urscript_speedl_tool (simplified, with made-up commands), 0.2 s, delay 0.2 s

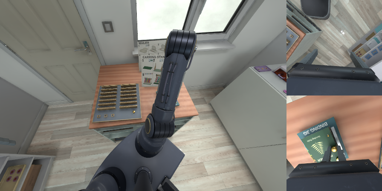R 181 685 464, 0 100 0, -100 0 6, 19. L -608 454 18, 0 100 0, -69 0 -72, 110. Base. Head -46 56. Camera 755, 0 83 56, 100 0 0

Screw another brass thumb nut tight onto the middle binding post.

right: speedl(in_tool([0.001, 0.003, 0.000, -0.02, 0.00, 2.07]), a=5)
right: rq_move(220)
left: speedl(in_tool([0.000, 0.000, 0.000, 0.00, 0.00, 0.00]), a=5)
left: rq_move(0)
set_base([0.000, 0.000, 0.00])
set_head([0.00, 0.00])
